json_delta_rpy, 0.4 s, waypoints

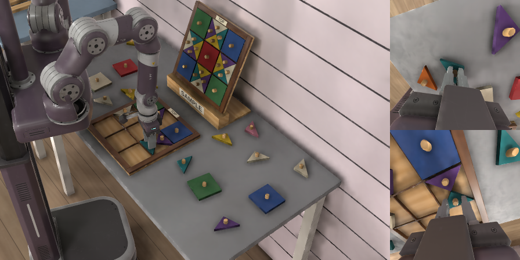R 324 -126 40, 0 0 -100, 10 -100 0, 32. L 127 426 32, -1 -1 -100, 99 -11 0, 13. Base. Camera 29 -1441 1389, 24 68 -69, 95 -33 1

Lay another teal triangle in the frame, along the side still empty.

{"right": {"position": {"x": 7.5, "y": -24.4, "z": 36.0}, "rotation": {"roll": 0.0, "pitch": -0.1, "yaw": -1.4}}, "left": {"position": {"x": 23.2, "y": -16.3, "z": 41.9}, "rotation": {"roll": 0.0, "pitch": -0.5, "yaw": -5.7}, "grip": 0.00}}
